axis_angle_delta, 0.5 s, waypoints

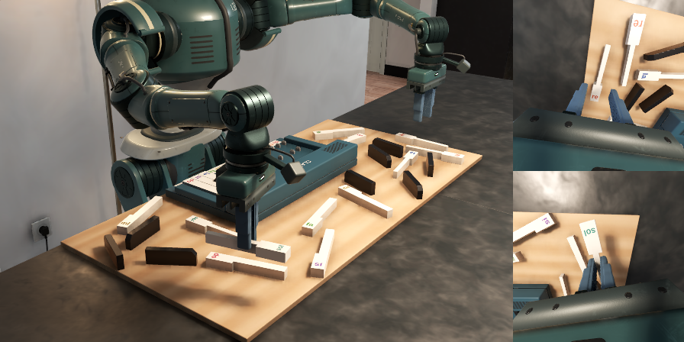R 592 -465 107, 0 -2 -100, 24 -97 2, 9. L 527 305 96, -1 1 -100, -5 -100 -1, 40. Base. Camera 1138 -1120 587, -57 72 -40, 78 62 -1

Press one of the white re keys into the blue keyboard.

right position: -2.1 3.8 0.0; rotation: 0.02 0.01 1.00 14.2; gripper: 0.0
left position: 0.2 -0.3 -3.5; gripper: 2.8
base: 0.0 0.0 0.0
